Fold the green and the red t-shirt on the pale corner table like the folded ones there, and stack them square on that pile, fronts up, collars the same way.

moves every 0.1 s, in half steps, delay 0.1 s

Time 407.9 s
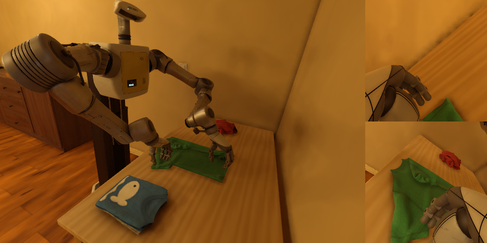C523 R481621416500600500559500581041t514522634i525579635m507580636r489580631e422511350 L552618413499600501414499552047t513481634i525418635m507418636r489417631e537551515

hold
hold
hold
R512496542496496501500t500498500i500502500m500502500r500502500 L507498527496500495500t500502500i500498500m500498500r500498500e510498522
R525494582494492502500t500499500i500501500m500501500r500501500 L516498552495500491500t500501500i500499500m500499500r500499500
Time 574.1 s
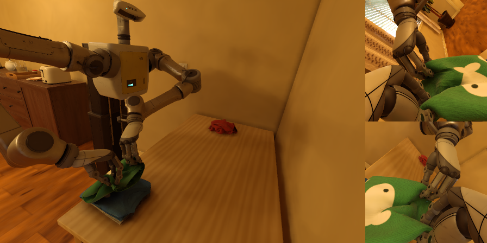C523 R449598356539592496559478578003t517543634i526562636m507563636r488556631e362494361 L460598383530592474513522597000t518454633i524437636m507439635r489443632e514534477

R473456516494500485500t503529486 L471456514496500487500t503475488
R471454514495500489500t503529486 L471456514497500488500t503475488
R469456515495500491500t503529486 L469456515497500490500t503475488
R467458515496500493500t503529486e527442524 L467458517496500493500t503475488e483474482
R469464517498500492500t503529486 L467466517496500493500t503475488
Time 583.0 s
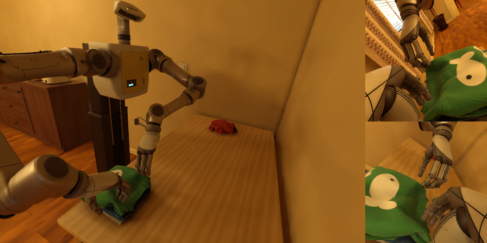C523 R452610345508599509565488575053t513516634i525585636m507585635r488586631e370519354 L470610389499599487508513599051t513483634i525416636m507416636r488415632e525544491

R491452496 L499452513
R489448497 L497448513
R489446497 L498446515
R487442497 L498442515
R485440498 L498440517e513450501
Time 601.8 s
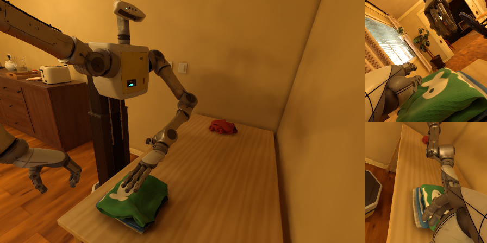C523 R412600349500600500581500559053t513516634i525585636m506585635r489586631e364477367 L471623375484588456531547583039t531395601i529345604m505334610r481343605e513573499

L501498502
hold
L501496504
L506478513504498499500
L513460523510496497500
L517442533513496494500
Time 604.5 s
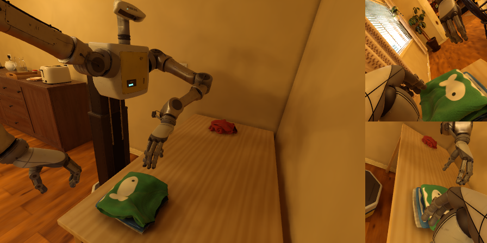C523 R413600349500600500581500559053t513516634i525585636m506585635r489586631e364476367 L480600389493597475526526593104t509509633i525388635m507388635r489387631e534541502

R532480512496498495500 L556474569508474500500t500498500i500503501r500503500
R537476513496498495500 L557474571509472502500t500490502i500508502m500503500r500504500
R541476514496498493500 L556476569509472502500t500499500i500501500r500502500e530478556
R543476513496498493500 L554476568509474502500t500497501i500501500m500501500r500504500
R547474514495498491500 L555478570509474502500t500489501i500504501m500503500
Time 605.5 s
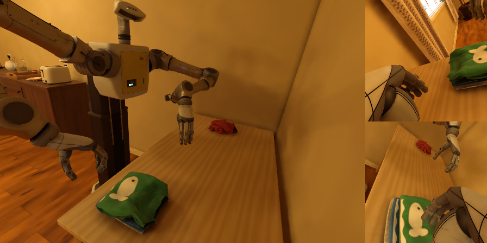C523 R435589354511599494578495562053t513516634i525585636m506585635r489586631e365473369 L509589423500599487480513597090t510502634i525396636m506397635r489396631e548533534

R544476515497496490500 L549486574511474501500t501482501i500510501m500505500
R539478514498498492500 L547488574511474501500t500499500i500502500m500503500r500502500
R534480511496498495500 L545492575511472501500t500502499i500501499m500503500r500502500e507476554
R527482509496498495500 L546494577509472502500t499502499m500501500r500504500e505472555
R514488506 L544494577509472502500t500487500i500505501m500504500r500503500
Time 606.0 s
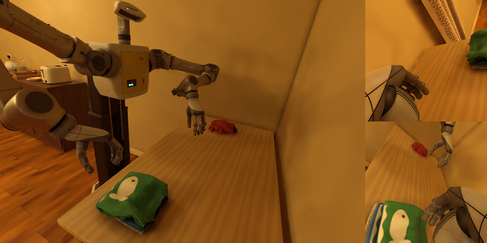C523 R446583357517598491576492564053t513516634i525585636m506585635r489586631e365474368 L522587442500600495457505590078t511495634i525401636m506401635r489400631e550528549

R505494505 L540496578509474502500t500499500i500502500m500503500
L538496579506472500500t500499500m500501500r500502500
L538500579504470499500t500497500i500504500m500503500r500503500
L538500579502470499500t500502500i500502500m500502500
L538502579502472499500t500501500i500501500r500501500e489492565
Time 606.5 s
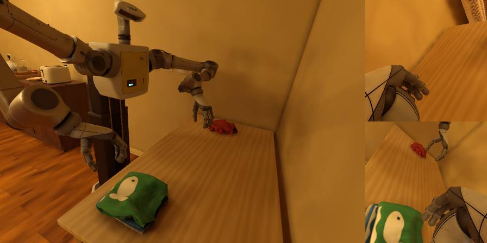C523 R448583357519598491576492565053t513516634i525585636m506585635r489586631e365474368 L532586461500600499436500576067t512488634i525405636m506405635r489405631e549526566

L538502579500470500500i500498500r500501500e486488564
L536502579500470500500t500500499i500500499m500502500r500502500
L538502579500470500500t500501500i500499500m500501500
L538504579502470499500t500493500i500504500m500502500r500503500
L539506581502470499500t500499500i500502500r500501500
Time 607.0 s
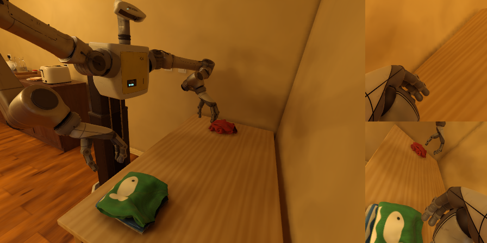C523 R448583357519598491576492565053t513516634i525585636m506585635r489586631e365475368 L543587481500600499418500557069t512491634i525405635m506407636r489407631e544524584

L537506581502470499500t500498500i500504500m500504500r500503500e476488556
L536508579500470500500t500498500i500501500m500501500e474486557
L536508579500470500500t500490499i500505500m500503499r500503500e473488553
L536510579500472500500t500499500i500501500m500502500r500501500e472490549
L536510579502472499500t500500499i500504500m500503500r500502500e473486545
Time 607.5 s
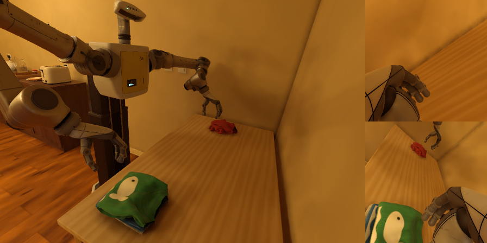C523 R448583357519598491576492565053t513516634i525585636m506585635r489586631e365475368 L553589501500600499406500533056t513483634i525410636m506410635r489411631e537521599

L536512579502470499500t500497500i500503500r500502500e474486542
L536514579500470500500t500499500i500501500e474488540
L536516579500470500500i500501500r500502500e471490539
L535512573499472498500t500502500i500501500m500502500
L520512549502482499500i500502500
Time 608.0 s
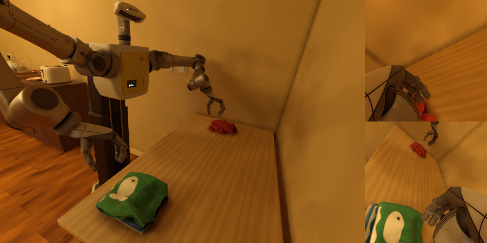C523 R448582357519598491576492565053t513516634i525585636m506585635r489586631e365475368 L563593521500600499400500507054t513483634i525413636m506413635r489413631e530518610

L508504521
hold
hold
hold
hold
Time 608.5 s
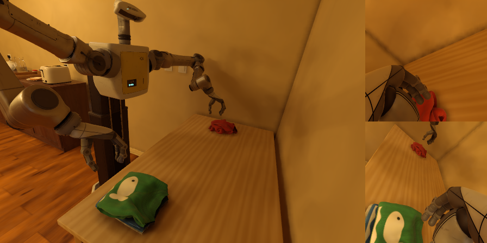C523 R448583357518598491576492565053t513516634i525585636m506585635r489586631e365475368 L565594525500600500400500502053t513484634i525414636m506414635r489413631e529518611

R497498503 L496498501
R497498503
hold
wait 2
R505500503501502498500
R516504504503506495500
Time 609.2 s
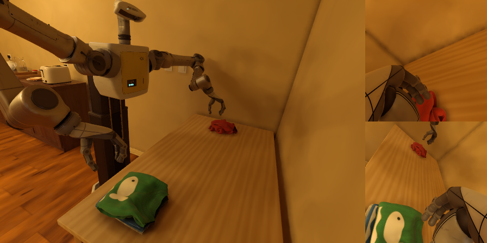C523 R448583357519598491576491564053t513516634i525585636m506585635r489586631e365475368 L565594525500600500400500502053t513484634i525414636m506414635r489413631e530518611

R530508504504510493500
R545512506508514490500e489556476
R561516510511516487500
R578520518512518484500
R593524528515518486500 L498500501
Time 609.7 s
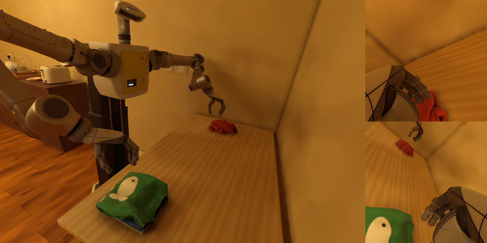C523 R462587359527596496582479553053t513516634i525585636m506585635r489586631e364489362 L565594525500600500400500502053t513484634i525414636m506414635r489413631e530518611

R609522543519516486500e536598459
R622518558522514490500e555600458
R636514579523512494500e580600459
R639510599522508498500
R641502621521502500500
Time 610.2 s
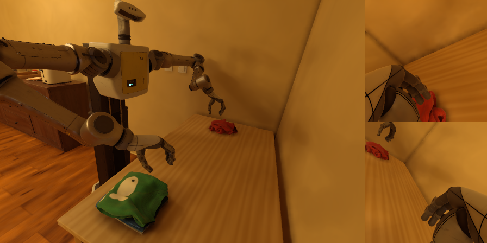C523 R494592376533594511586465538053t513516634i525585636m506585635r489586631e380513351 L565594524500600500400500502053t513484634i525414636m506414635r489413631e530518611

R636494639518496505500
R624490655513490511500e660552493 L499498502
R608484665508486512500e666532506
R587480671500484516500e665514519
R569478668494482516500e667496533
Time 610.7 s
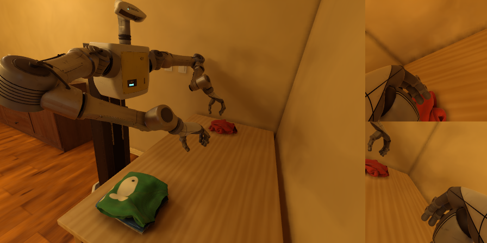C523 R525590414522595523586470542053t513516634i525585636m506585635r489586631e419524350 L565594525500600500400500502053t513484634i525414636m506414635r489413631e530518611

R546480660488480518500e657480544
R529484641484480517500e643464552
R513486623481482514500e626456557
R503490601480484512500e607454556
R496492582480486510500e587456553
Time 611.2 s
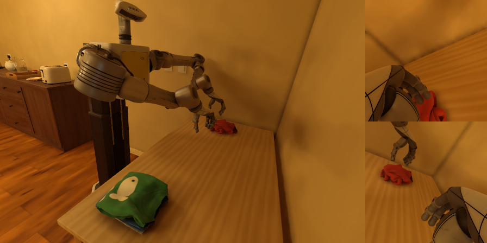C523 R532587448505599511580489558053t513516634i525585636m506585635r489586631e454516362 L565594525500600500400500502053t513484634i525414636m506414635r489413631e530517611

R492496562481490507500e569458547
R491494544485492506500e550466538
R490498525491494505500e533476528
R493498512e517488516
Re505496505
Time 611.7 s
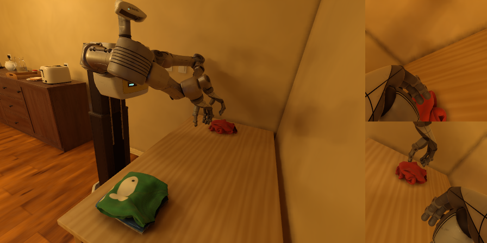C523 R531586459500600500577500564053t513516634i525585636m506585635r489586631e465508371 L565594525500600500400500502053t513484634i525414636m506414635r489413631e530517611

R498498499500500500500
hold
hold
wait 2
R497500497
hold
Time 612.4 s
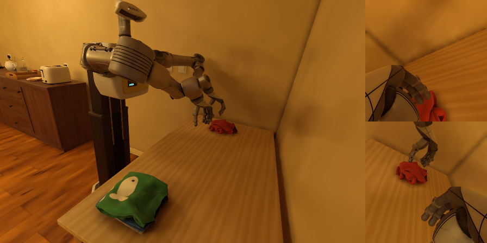C523 R531586458500600500577500564053t513516634i525585636m506585635r489586631e466508371 L565594525500600500400500502053t513484634i525414636m506414635r489413631e529517611

R495500497
hold
hold
R498498499 L508502508499498498500
L522506519499494498500
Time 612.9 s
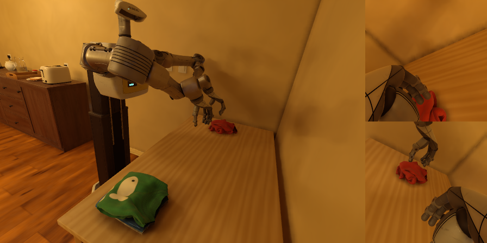C523 R531586458500600500577500564053t513516634i525585636m506585635r489586631e465509371 L566594525500600500400500502053t513484634i525414636m506414635r489414631e529517611

L533510528500492500500
L538514531500492500500
L541516536500490500500
L544516538500490500500
L548514539499488498500
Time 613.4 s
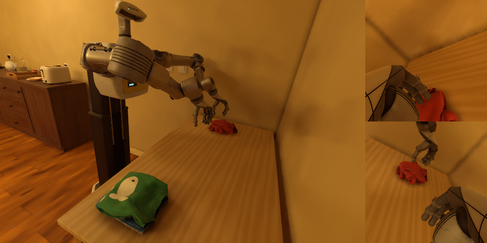C523 R531586458500600500577500564053t513516634i525585636m506585635r489586631e465509371 L576598534499600500400499494053t513484634i525414636m506414635r489414631e527517614

L549516541499488498500
L549516541500488500500e502502499
L546516539500490500500e506498498
L543512536499490498500
L539512535501490498500
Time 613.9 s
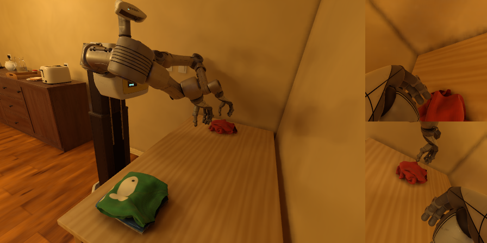C523 R531586458500600500577500564053t513516634i525585636m506585635r489586631e465509371 L589603544499600499401499484053t513484634i525414636m506414635r489414631e527517614

L533510530501492498500
L527510524500494500500
L514504513
hold
L498496499501500498500
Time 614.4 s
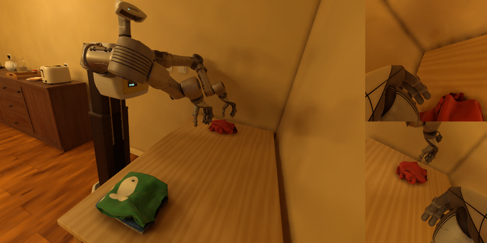C523 R531587458500600500577500564053t513516634i525585636m506585635r489586631e465509371 L595605549499600499402499480053t513484634i525414636m506414635r489414631e527518614

hold
L498498499
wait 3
L497496497
hold
hold
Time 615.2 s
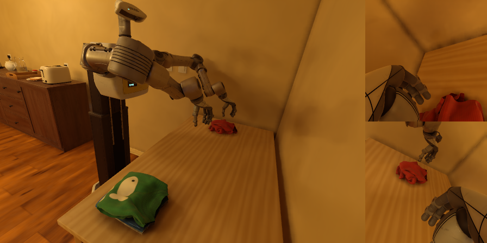C523 R531586458500600500577500564053t513516634i525585636m506585635r489586631e465509371 L595605548500600500402500480053t513484634i525414636m506414635r489414631e527518614

hold
L507502494500486500500t500498500i500501500m500501500r500501500
L517506487500474500500t500492500i500505500m500502500r500503500
L522510482500468500500t500498500i500502500
L520510482500468500500t500492499i500505499m500503499r500503500
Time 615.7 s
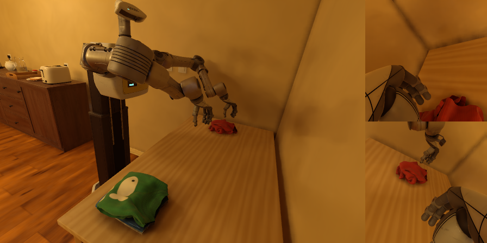C523 R531586458500600500577500564053t513516634i525585636m506585635r489586631e465509371 L598607546500600499406500466046t514479634i525418636m506416635r489416631e531522609

L519512485500468500500t500501500i500501500m500501500
L517512487502468499500t500497500i500503500m500501500r500502500
L515512488502468499500t500491499i500506500m500503500e528522453
L513512488502466499500t500500501i500502500m500503500r500503500
L512514490500466500500t500499500i500501500m500501500
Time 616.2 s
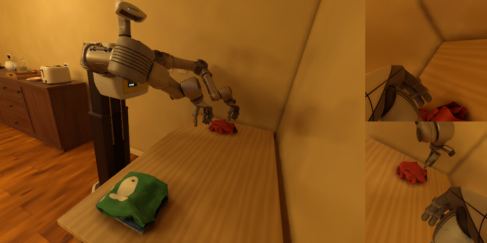C523 R531586458500600500577500564053t513516634i525585636m506585635r489586631e465508371 L603611543500600500420499440035t515473633i525423635m506419635r489418632e537528599

L508514492500468500500t499504501m500501500
L505514495501468498500m500502500r500502500
L501514496501470498500
L499516498500482500500
L498518499
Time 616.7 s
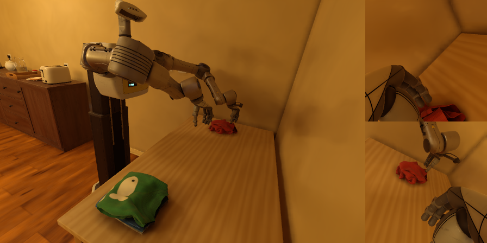C523 R531586458500600500577500564053t513516634i525585636m506585635r489586631e465509371 L605615542500600499438499422039t514477634i525422635m506422635r489422631e540534591

L498518499
L498518501502500499500
L498520501
L496522499
L498522499e505510486
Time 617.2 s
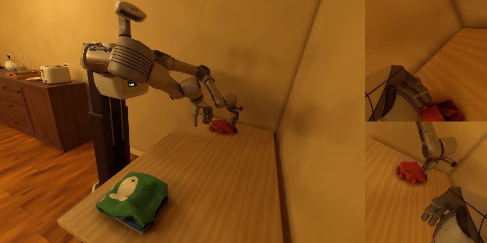C523 R531586458500600500577500564053t513516634i525585636m506585635r489586631e465509371 L605621542500600500438500421039t514477634i525422635m506422635r489422631e540537589

L498520499
L498512499
hold
hold
hold
hold
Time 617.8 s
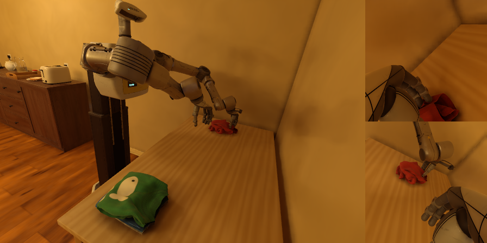C523 R531586458500600500577500564053t513516634i525585636m506585635r489586631e465509371 L605624542500600500438500421039t514477634i525422635m506422635r489422631e540538589

L498484499
L497472497
L496468495
L494474493
L493482489
L492488486r500499500
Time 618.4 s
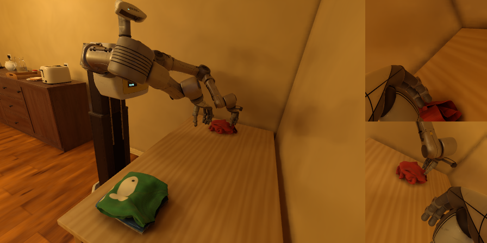C523 R531586458500600500577500564053t513516634i525585636m506585635r489586631e465509371 L605619541500600500438500422039t514477634i525422635m506422635r489422631e540536589

L489492482503498497500
L485496477507496494500t500501500i500499500
L481500468507496494500
L480502464507498494500m500499500
L483504467509498493500
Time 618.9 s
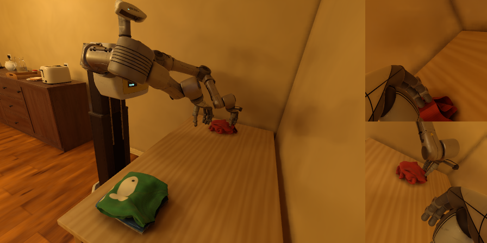C523 R531586458500600500577500564053t513516634i525585636m506585635r489586631e465509371 L602618535503600503440505420040t514477634i525421635m506422635r489421632e542538585

L484506473509498495500
L489506482505498496500e509508471
L491508490
L495512495
L493518496
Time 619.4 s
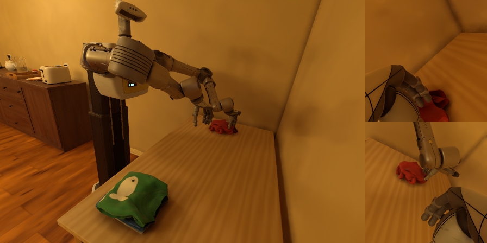C523 R531586458500600500577500564053t513516634i525585636m506585635r489586631e465509371 L599620530507599508441510420041t514478634i525421635m506421635r489421632e543541580

L495518495
L495520495
L497522497
L497524497
L498514499
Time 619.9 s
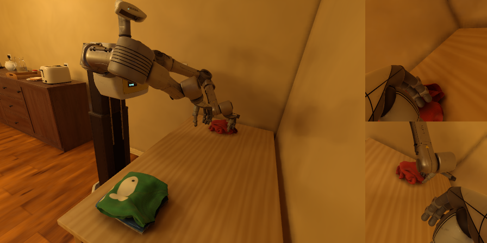C523 R531586458500600500577500564053t513516634i525585636m506585635r489586631e465509371 L599626529506599508441510420041t514478634i525421635m506421635r489421632e542544578

L496504499
hold
hold
hold
L498500501t500498500i500502500m500501500r500502500
L498502501t500495499r500504500
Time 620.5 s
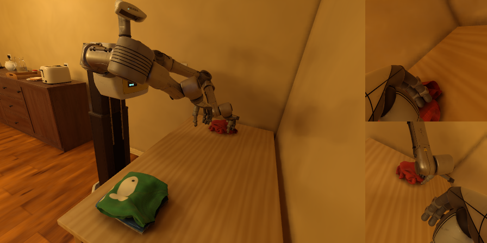C523 R531586458500600500577500564053t513516634i525585636m506585635r489586631e465509371 L598628529506599508441510420041t514478634i525421635m506421635r489421632e542545578

L498502499t501486497i499507499m500503499r500505500
L498502499t500497500i500502500m500502500r500502500
L498502499t500499500i500504500m500504500r500503500
L498502501t499503502
Lm500504500
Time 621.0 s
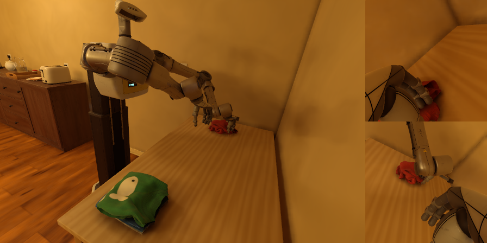C523 R531586458500600500577500564053t513516634i525585636m506585635r489586631e465509371 L598629529506599508441510420030t515471634i525426635m506424635r489426632e542546577

Lt500493499i500503499m500501500r500504500
Lt500499499i500501500r500502500
Lt500498500i500502501m500503501r500502500
Lt500495499i500502500m500501500r500503500
Lt501482495i499508497m500505498
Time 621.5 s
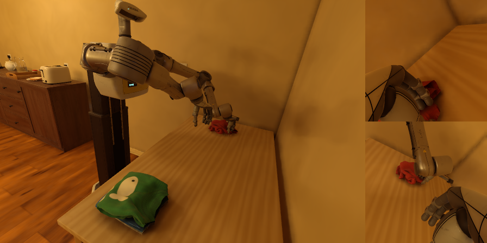C523 R531586458500600500577500564053t513516634i525585636m506585635r489586631e465509371 L598629529506599508441510420024t515469634i525429636m506428635r489429632e542546577

Lt503471489i498515494m500508496r500504500
Lt502475489i499514495m500508497
Lt500485494
Lt500486494r499502500
Lt500486494i499511497m500504499r499502500
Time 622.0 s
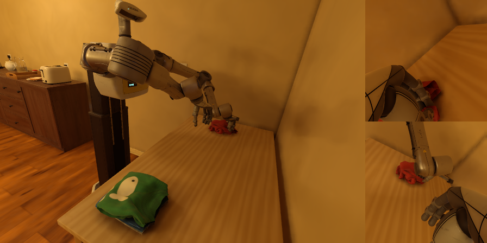C523 R531586458500600500577500564053t513516634i525585636m506585635r489586631e465509371 L599629529506599508441510420000t519451629i525436633m506434633r489433632e542546577

Lt500485493m500506499r500503500
Lt501485493i498512496r500503500
Lt501484493i498513496m500507499r500503500
Lt501483492
Lt501483492i498514495m500507498r500502500
Lt501482491m500507497r500503500
Lt501481491i498514494
Lt501481491m500507497
